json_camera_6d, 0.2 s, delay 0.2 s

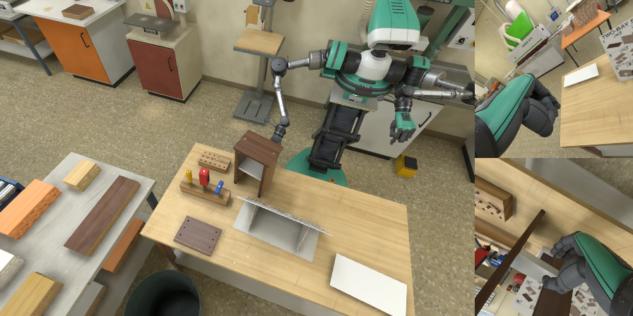R 147 -18 1340, -55 65 -52, -3 61 79, 46, tips 15 16 124, 21 77 126, 4 78 125, -12 78 122, -27 80 109. L 703 -72 1088, -5 81 58, 7 -58 81, 0, tips 21 -44 80, 18 -48 125, 6 -44 75, -10 -40 66, -22 -39 60. Base. Camera 1209, 3 -60 -80
{"right": {"position": [0.147, -0.018, 1.340], "rotation": [-0.837, -0.449, 0.313, -0.029, 0.608, 0.793], "gripper": 0.046, "thumb": [0.015, 0.016, 0.124], "index": [0.021, 0.077, 0.126], "middle": [0.004, 0.078, 0.125], "ring": [-0.012, 0.078, 0.122], "little": [-0.027, 0.080, 0.109]}, "left": {"position": [0.703, -0.072, 1.088], "rotation": [-0.996, -0.086, 0.031, 0.075, -0.578, 0.813], "gripper": 0.000, "thumb": [0.021, -0.044, 0.080], "index": [0.018, -0.048, 0.125], "middle": [0.006, -0.044, 0.075], "ring": [-0.010, -0.040, 0.066], "little": [-0.022, -0.039, 0.060]}, "base": [0.000, 0.000, 0.000]}

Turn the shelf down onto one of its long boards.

{"right": {"position": [0.141, -0.012, 1.335], "rotation": [-0.838, -0.449, 0.310, -0.027, 0.601, 0.799], "gripper": 0.047, "thumb": [0.015, 0.016, 0.124], "index": [0.021, 0.078, 0.126], "middle": [0.004, 0.078, 0.125], "ring": [-0.013, 0.078, 0.122], "little": [-0.027, 0.080, 0.109]}, "left": {"position": [0.703, -0.072, 1.088], "rotation": [-0.996, -0.086, 0.030, 0.075, -0.578, 0.813], "gripper": 0.000, "thumb": [0.022, -0.045, 0.080], "index": [0.018, -0.047, 0.125], "middle": [0.006, -0.044, 0.075], "ring": [-0.010, -0.041, 0.066], "little": [-0.022, -0.039, 0.060]}, "base": [0.000, 0.000, 0.000]}
